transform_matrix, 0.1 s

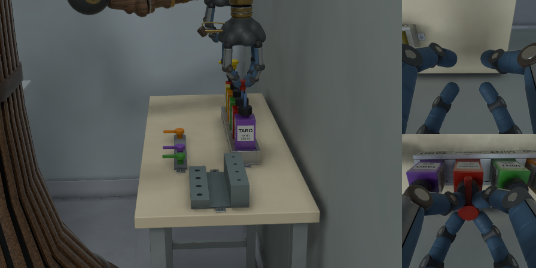R 638 -39 206, 2 0 -100, 72 70 1, 21, tips 0 -19 177, 19 -1 177, 0 22 177, -22 0 177. L 617 413 247, -1 0 -100, -70 71 0, 50, tips 0 35 178, 35 0 178, 0 -35 178, -35 1 178. Base. Camera 458 -1734 656, 3 94 -34, 100 -4 -1
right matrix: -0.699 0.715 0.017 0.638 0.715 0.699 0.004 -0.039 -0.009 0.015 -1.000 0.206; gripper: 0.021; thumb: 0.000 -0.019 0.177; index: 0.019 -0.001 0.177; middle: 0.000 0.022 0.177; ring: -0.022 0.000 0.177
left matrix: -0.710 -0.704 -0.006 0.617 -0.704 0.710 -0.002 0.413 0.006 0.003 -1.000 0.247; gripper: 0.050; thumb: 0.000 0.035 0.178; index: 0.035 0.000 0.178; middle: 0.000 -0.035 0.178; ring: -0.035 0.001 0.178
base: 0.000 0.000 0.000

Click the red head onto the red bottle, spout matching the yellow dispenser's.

right matrix: -0.699 0.715 0.010 0.636 0.715 0.699 0.000 -0.040 -0.007 0.008 -1.000 0.198; gripper: 0.007; thumb: 0.000 0.001 0.165; index: -0.012 0.000 0.156; middle: 0.000 -0.009 0.157; ring: 0.008 0.000 0.158
left matrix: -0.710 -0.704 -0.007 0.618 -0.704 0.710 -0.002 0.413 0.006 0.004 -1.000 0.247; thumb: 0.000 0.035 0.179; index: 0.036 0.000 0.178; ring: -0.035 0.000 0.178
